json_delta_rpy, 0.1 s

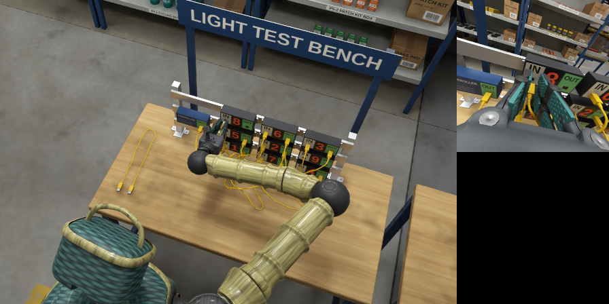R 859 -164 1125, 93 -23 -30, -25 -97 -1, 15. Base. Camera -191 -264 2591, 54 4 -84, 11 -99 3

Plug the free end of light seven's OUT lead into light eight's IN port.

{"arm": {"position": {"x": 2.4, "y": -0.5, "z": 0.7}, "grip": 0.05}}
